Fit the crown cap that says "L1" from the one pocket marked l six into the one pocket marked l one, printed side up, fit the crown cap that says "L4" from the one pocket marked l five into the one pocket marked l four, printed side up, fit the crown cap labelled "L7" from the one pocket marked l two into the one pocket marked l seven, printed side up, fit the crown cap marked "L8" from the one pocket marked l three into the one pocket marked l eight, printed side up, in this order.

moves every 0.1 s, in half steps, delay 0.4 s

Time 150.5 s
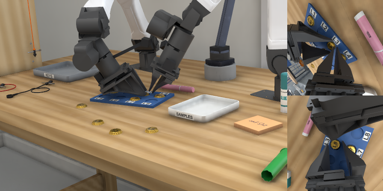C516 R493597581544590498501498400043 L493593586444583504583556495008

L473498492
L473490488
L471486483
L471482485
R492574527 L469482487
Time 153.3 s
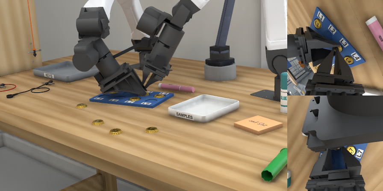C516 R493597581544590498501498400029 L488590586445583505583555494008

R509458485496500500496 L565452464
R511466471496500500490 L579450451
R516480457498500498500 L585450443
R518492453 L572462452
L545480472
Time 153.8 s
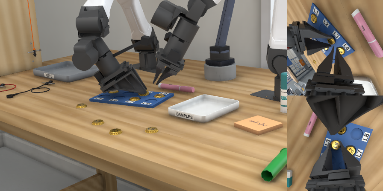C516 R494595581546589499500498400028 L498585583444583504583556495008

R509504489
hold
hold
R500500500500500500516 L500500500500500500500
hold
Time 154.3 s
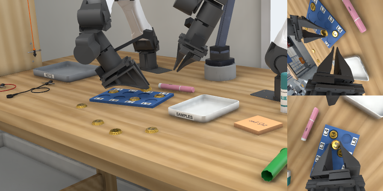C516 R496590574546589497500496400027 L512575574444583503582556495008

hold
hold
hold
hold
hold
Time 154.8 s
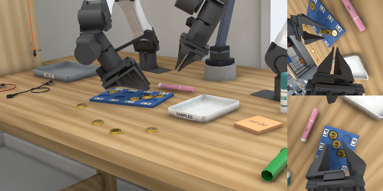C516 R496590574546589497500496400043 L513575574444583503583556495008

hold
R502488498500500504500
R502476498499500508500
R500472496499500516500
R500474496498500522500
R498484498498500528500
R498492500497500532500
R498498500499502536500
R498504500499502536500
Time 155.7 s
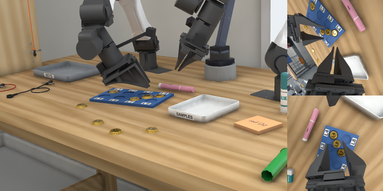C516 R496588574542591498500497400043 L513575573444583503583556495008

R498508500499502536500
R498510500499502536500
R496510500499502534500
R496512498499500530500
R498516498498500522500
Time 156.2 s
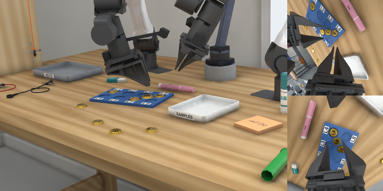C516 R496587573519598497501497400043 L513575573444583503583556495008

R500516500499500514500
R500516502499500510500
hold
R500510504
hold
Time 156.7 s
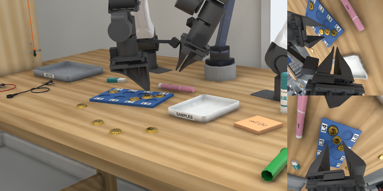C516 R495590573498600496501496400043 L514576573445584503583555495007

hold
R496522502505498508500
R494534499505500510500
R494540499
R496542502
R502536504
R501532506506498505500
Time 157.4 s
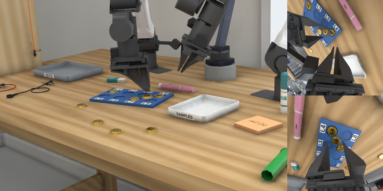C516 R495591573497600496500496400043 L515576573447585503584553494007

R501534512508498505500
R502540518512498505500
R502546526516498505500
R499554532517498508500
R499554532519498508500
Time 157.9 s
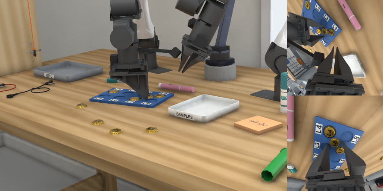C516 R494596572494600496500496400043 L515577573447585503585553494007

R497554532519498508485
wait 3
R499550530518498506500
R505528514510498505497
R508502501500498502497
R508492501500498502497
R508484503
R508474503
R510464499
R515466489500496500500
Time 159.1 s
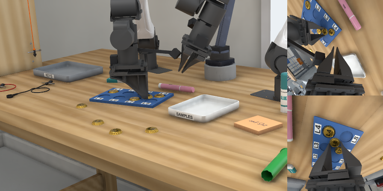C516 R494596572494600496499495400031 L515577573447585503585553494008

R518474479500496498500
R523486464
R526500456
R528516454
R528526458
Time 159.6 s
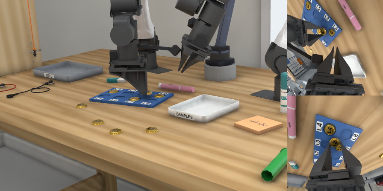C516 R493592572492600497499497400031 L515576573447585503584553494008

R518524473
R510516483498502498500
R509514489
hold
hold
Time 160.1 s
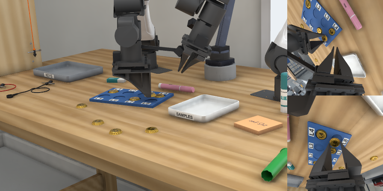C516 R496593564493600497502497400031 L515577573447585502585553494007

R505516488496506496500
R501520488495508494500
R499526490495508494500
R499528492
R496528496
R494524497502506504500
R488522499
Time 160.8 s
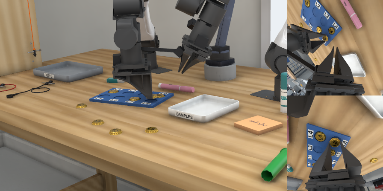C516 R497594563496600496501496400031 L515577572447585502585553494007

R488520501503504506512
hold
hold
hold
R490516499501504506500
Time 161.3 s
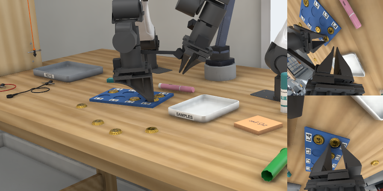C516 R498596563499600495500495400031 L515577572448586502585552494007

R488504497
R488492495499504506500
R492490495
hold
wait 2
R497488494498502498500
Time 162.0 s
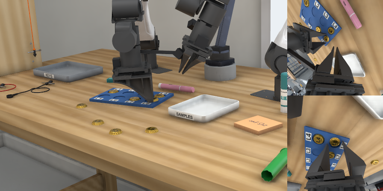C516 R497595563498600495499495400043 L515577572448585502585552494008

R499482494497500492467
R505484494499500484500
R506492499500500474500
R508492497501498466500
R508492497499498460500
R508496497500498458500
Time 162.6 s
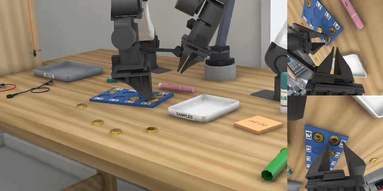C516 R496593562498600494499494400034 L514576573446584502584554494008

R510500499500498458500
R508504499499498460500
R508506499501498464500
R506506501500498472500
R504506500500500480500
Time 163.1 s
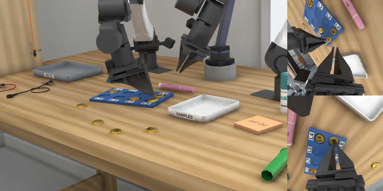C516 R498592562522597494499495400010 L514576573445584502584555494008

hold
R500502500501500494500
hold
hold
hold
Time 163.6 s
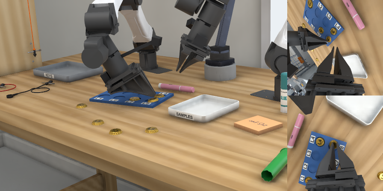C516 R499593562544589495499495400010 L514576573445584502584555494008

R497508510502498500500
R496518518504496502500
R492536523508496505500
R486548521509498509500
R487542515
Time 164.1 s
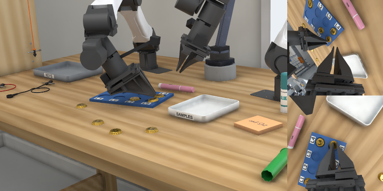C516 R500593562546588495499494400010 L514576573445584502584555494008

R484540517509498509500
R480538520509498511500
R476536522511498513500
R472536522
R468532521509500513500
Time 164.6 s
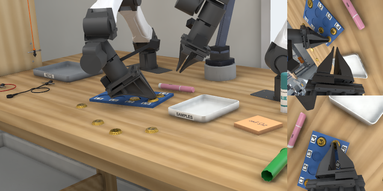C516 R499595564546588496500496400010 L514576573445584502584555494008

R468532521
R472532520
hold
R479532516
hold
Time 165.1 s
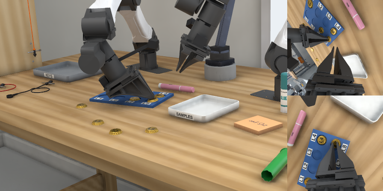C516 R498595565546589497501496400010 L514576573445584502584555494008

R483528515
R494508505504498504500
R504488498500498500533
R508482495500500500500
R511484491
R513490493
hold
R504494498
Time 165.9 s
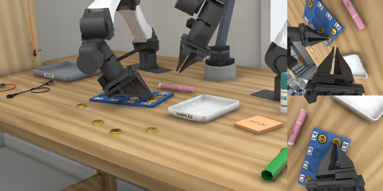C516 R498595565547588497501496400016 L513576573445584502584555494008

hold
hold
R502484498
R502474498498500500467
R502474498
